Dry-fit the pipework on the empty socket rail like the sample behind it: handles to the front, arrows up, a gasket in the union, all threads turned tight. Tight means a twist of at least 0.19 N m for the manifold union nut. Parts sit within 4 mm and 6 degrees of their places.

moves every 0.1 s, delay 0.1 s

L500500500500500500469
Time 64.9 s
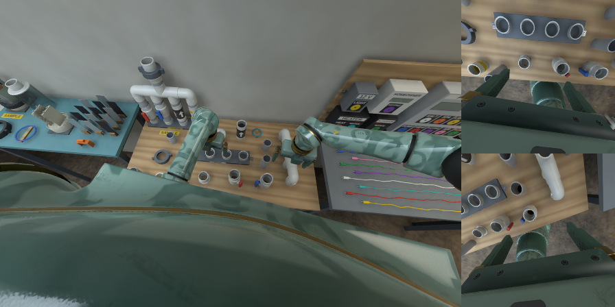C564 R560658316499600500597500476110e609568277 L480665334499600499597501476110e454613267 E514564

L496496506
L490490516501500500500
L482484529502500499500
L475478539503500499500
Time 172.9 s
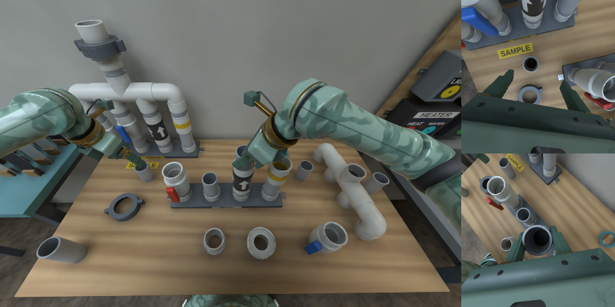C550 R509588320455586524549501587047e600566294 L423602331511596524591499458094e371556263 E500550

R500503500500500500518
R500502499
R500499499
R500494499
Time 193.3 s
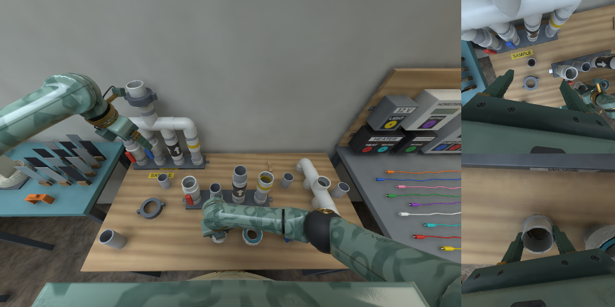C550 R491682297500600500596500527056e557604280 L423602348512597523591499458094e377557276 E500550

R507465499e517492511
R516461498e525490513
R528467497
R539477496
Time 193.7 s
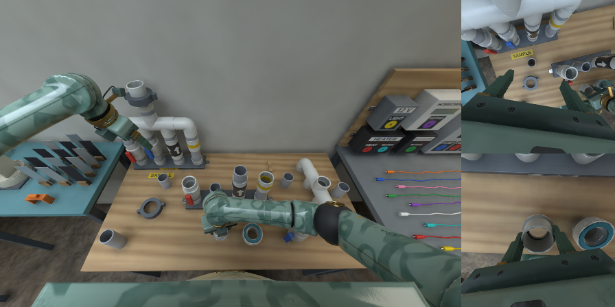C550 R494669297499600500596501527056e564601284 L423602348512597523591499458094e377557275 E500550

R547484496
R550487496
R546493496
R537499497
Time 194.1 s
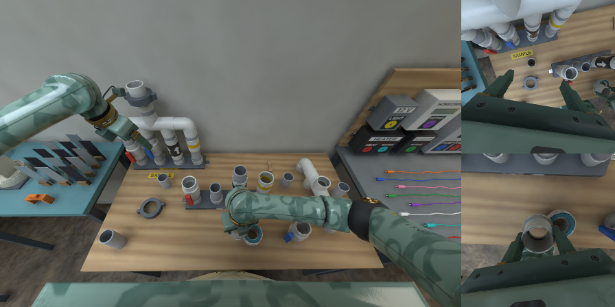C550 R512661295499600500596501527056e583597284 L423602348512597523591499458094e377557275 E500550

R525507498
R514513499
R506511499
hold
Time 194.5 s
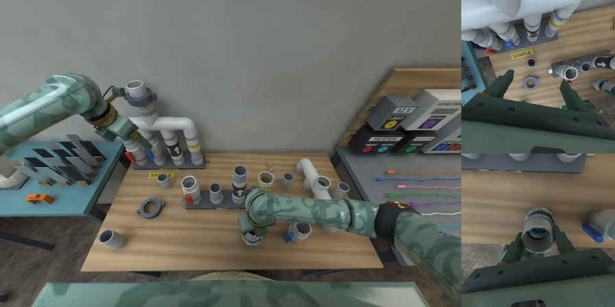C550 R523663295500600500596500527056e593596280 L423602348512597523591499458094e377557276 E500550

hold
R500499499
R500500499
R500505500
R500511500
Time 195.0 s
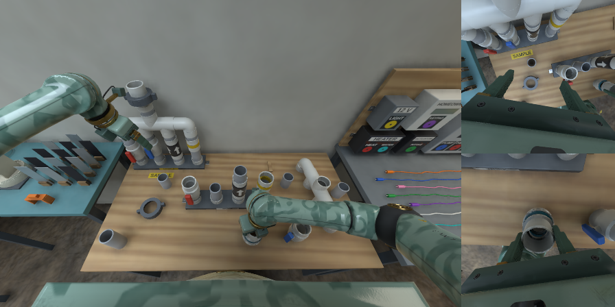C550 R524664294500600500596500527056e593596279 L423602348512597523591499458094e377557276 E500550

R500511500
R501509500
R500508500
R501508500
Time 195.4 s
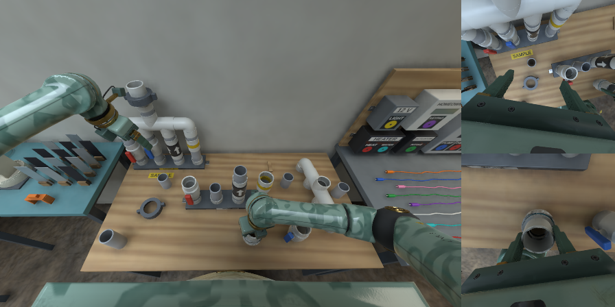C550 R524668295500600500596500527056e592598278 L423602348512597523591499458094e377557276 E500550

R501507500
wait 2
R501503500
R501501500500500500519
R501500500
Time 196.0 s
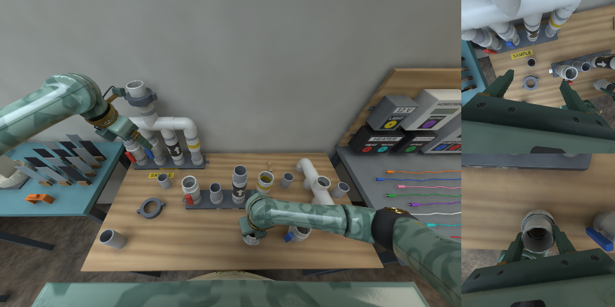C550 R524669295500600500596500527056e592598278 L423602348512597523591499458094e377557276 E500550

R500499499
R500497499
R500495499
R500483500
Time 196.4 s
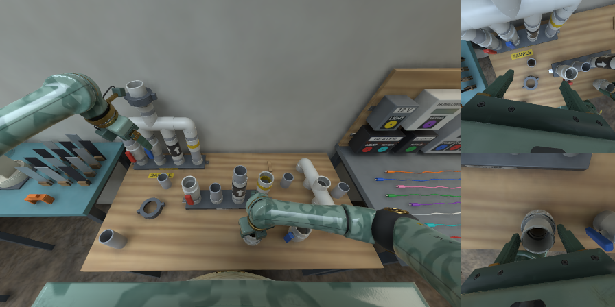C550 R524669294500600500596500527075e592598278 L423602348512597523591499458094e377557276 E500550

R502470500500501500500
R512463501500505500500
R524465501500511500504
R541476503499518500500
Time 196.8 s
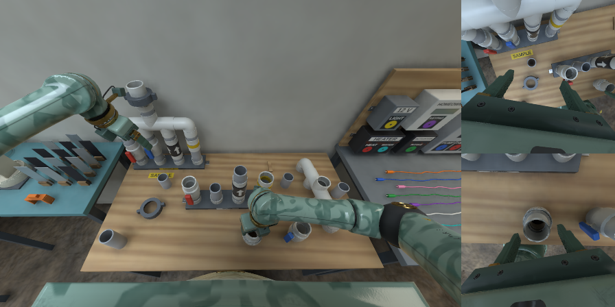C550 R526659295500600500597500524075e596594280 L423602348512597523591499458094e377557275 E500550

R555487504499525500500
R563494505500528500500
R564496505500529500500
R559498504500527500500
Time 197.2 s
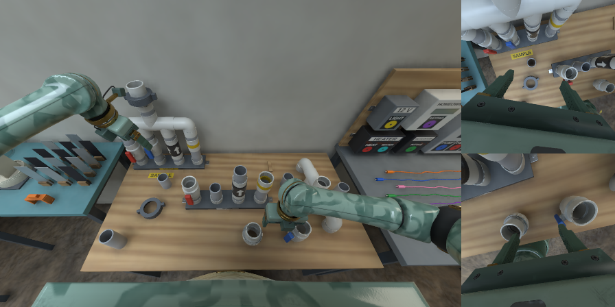C550 R546651296499600500600501492079e613585273 L423602348512597523591499458094e377557275 E500550

R549500504500522500500
R534507503500515500500
R520514501500509500500
R509511500
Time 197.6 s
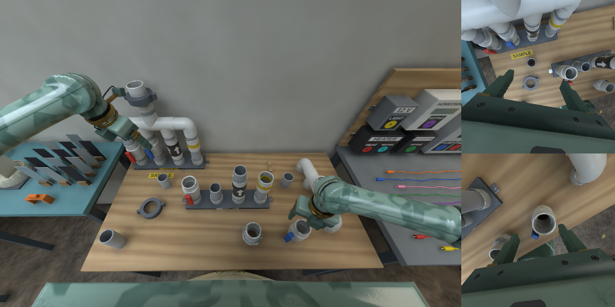C550 R567652298499600500592501460079e626576262 L423602348512597523591499458094e377557276 E500550

R503504500
hold
hold
R499507497
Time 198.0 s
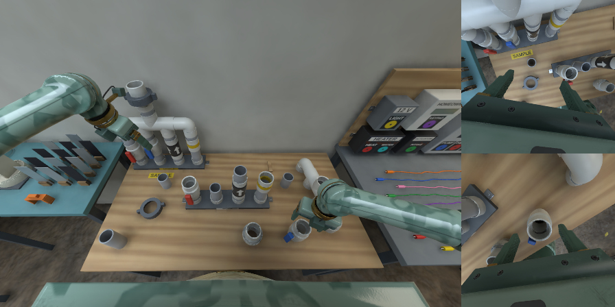C550 R569655298499600500590501457079e627576261 L423602348512597523591499458094e377557276 E500550

R499515495
R500520496
R500520498
R500518499
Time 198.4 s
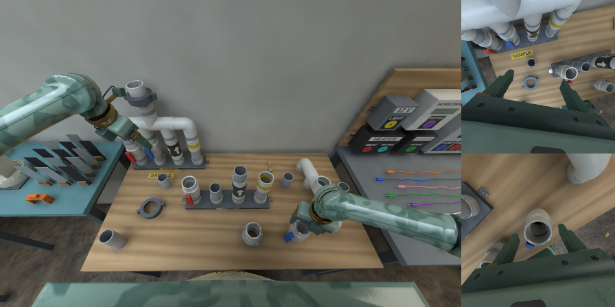C550 R569661296499600500590501457079e625578260 L423602348512597523591499458094e377557276 E500550

R500515500
R500509500
R500503500500500500463
hold
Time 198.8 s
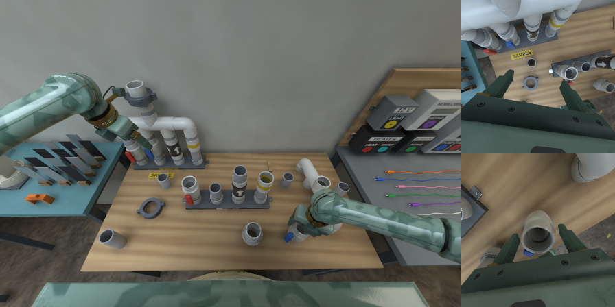C550 R569667296499600500590501457079e624581260 L423602348512597523591499458094e377557276 E500550

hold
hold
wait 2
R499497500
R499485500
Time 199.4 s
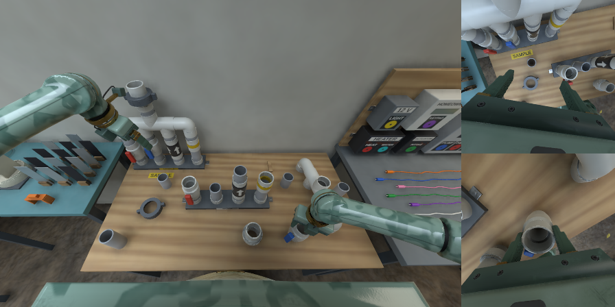C550 R569667296500600500590500457056e624581260 L423602348512597523591499458094e377557276 E500550

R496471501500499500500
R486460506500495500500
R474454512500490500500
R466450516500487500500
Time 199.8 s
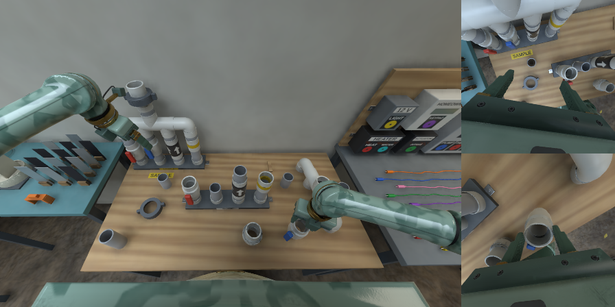C550 R565654298499600501592501462057e625578262 L423602348512597523591499458094e377557276 E500550

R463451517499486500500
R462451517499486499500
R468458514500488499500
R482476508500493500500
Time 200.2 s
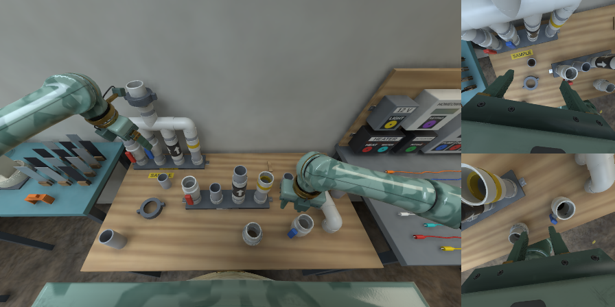C550 R550634306500600500598500481042e618576276 L423602348512597523591499458094e377557276 E500550

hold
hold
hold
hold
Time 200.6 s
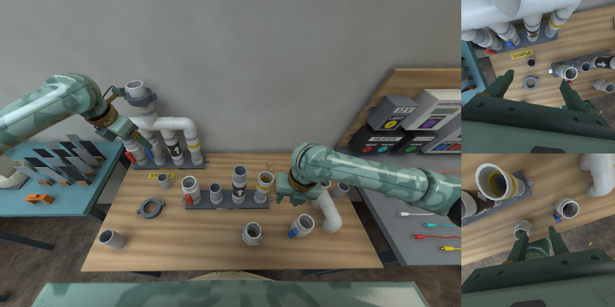C550 R547630307500600500599500484042e615574281 L423602348512597523591499458094e377557276 E500550

R510509498
R522519495500501500537
R535530493500502500500
R542537492500503500500
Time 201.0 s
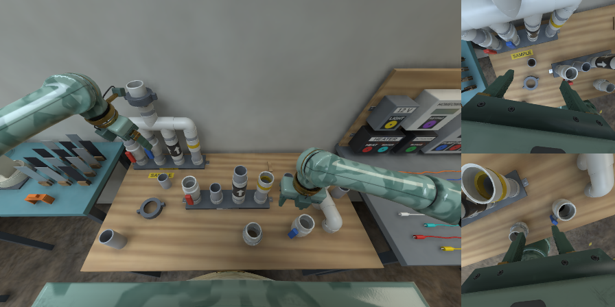C550 R553635306500600500599500483069e618575277 L423602348512597523591499458094e377557275 E500550

R543539491
R539535492501502500500
R528528495
R517521497
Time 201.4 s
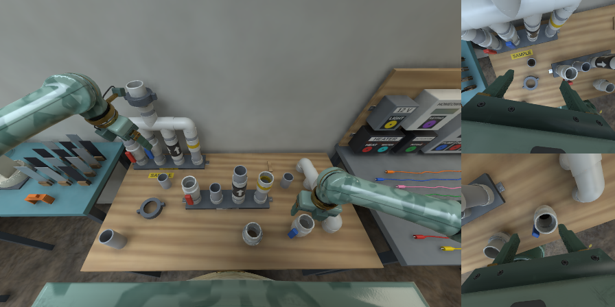C550 R570651302500600500598500480079e626575264 L423602348512597523591499458094e377557276 E500550

R508511498500501499500
R502503499
hold
hold
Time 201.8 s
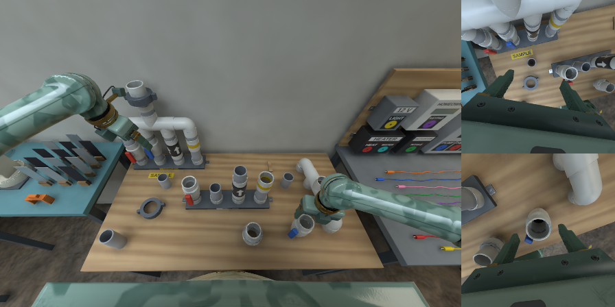C550 R573655302500600500598500479079e627575261 L423602348512597523591499458094e377557275 E500550

R500507499
R500515498
R500520497
R500521499
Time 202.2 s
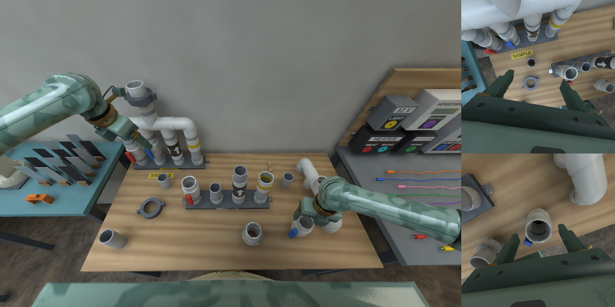C550 R573659301500600500598500479079e626577261 L423602348512597523591499458094e377557276 E500550

R500519500
R500515500
R500508499
R500503499501500500463
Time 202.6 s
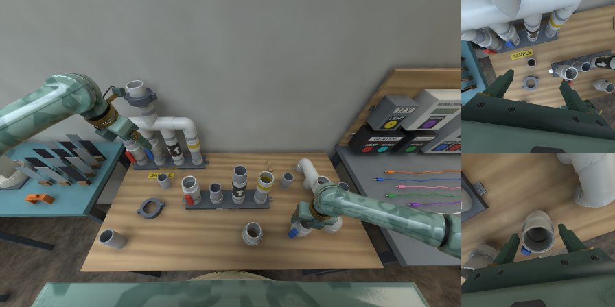C550 R573667301500600499598500479079e624581261 L423602348512597523591499458094e377557275 E500550

R500500500
R500499500500500500500
hold
hold
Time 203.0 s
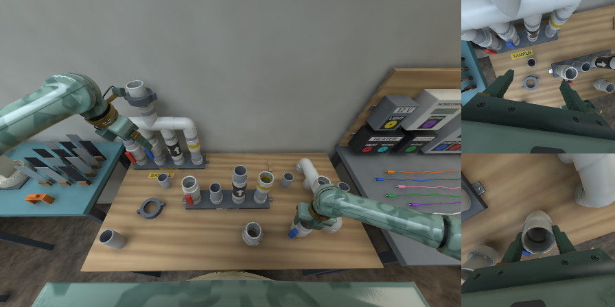C550 R573667301500600500598500479057e624581260 L423602348512597523591499458094e377557275 E500550

hold
R500497500
R499484500
R496469502500499500500
R485457506500495500500
R475450510500491500500
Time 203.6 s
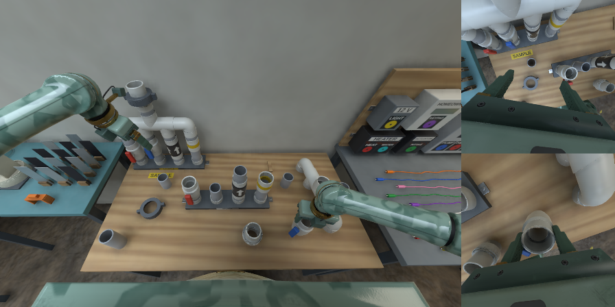C550 R572661301500600500598500480057e625579261 L423602348512597523591499458094e377557275 E500550

R467447512500489500500
R465444513499489500500
R464444513499489501500
R464444513500488501500
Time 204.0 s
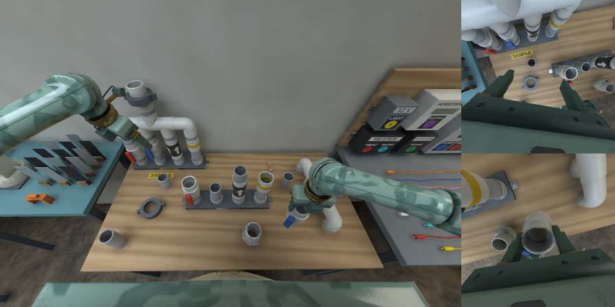C550 R561640306501600500600499493057e622575271 L423602348512597523591499458094e377557275 E500550

R464446513500488500500
R464448513500488500500
R461453515500487500500
R456459517500486500500
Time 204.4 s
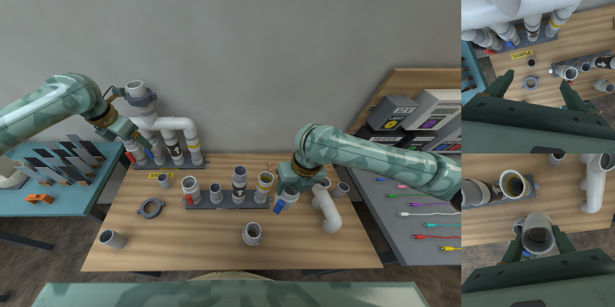C550 R546618312500600500599500510057e613567287 L423602348512597523591499458094e377557275 E500550

R454464518500485500500
R452468518500485500500
R449479519501484501500e449492526
R445490521501482501500e444503520
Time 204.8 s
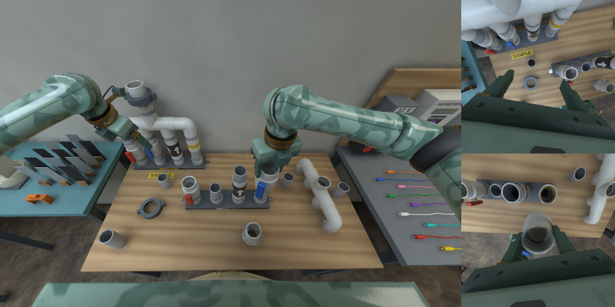C550 R527603320501600499595500531057e596558303 L423602348511597523591499458094e377557275 E500550

R442498523501481501500e439508515
R441500524501481501500e437507510
R442502522501481501500e436507505
R447505520501483501500e440508499
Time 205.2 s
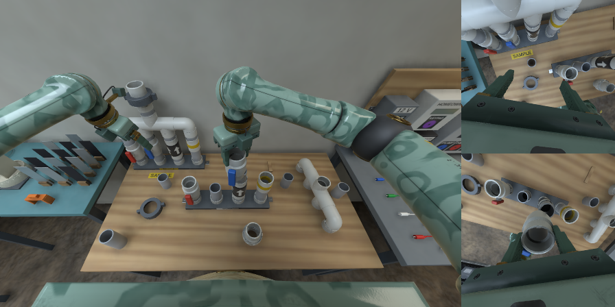C550 R503601330500600499583500555057e571559310 L423602348511597523591499458094e377557275 E500550

R460520516501487501500
R473536511501491500500
R485549507501495500500
R493553504501497501500
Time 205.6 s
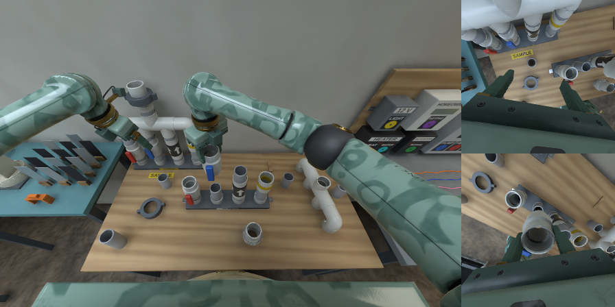C550 R486609337501600499571500571057e550565307 L423602348512597523591499458094e377557276 E500550

R497546502
R499532500
R500517500
R501506499500500500500
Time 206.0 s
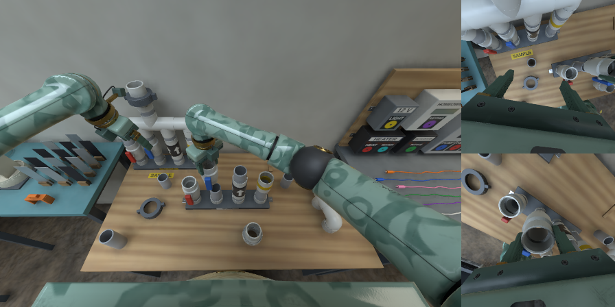C550 R483627338500600500569500573057e545575302 L423602348512597523591499458094e377557275 E500550

hold
hold
hold
hold
R504505497
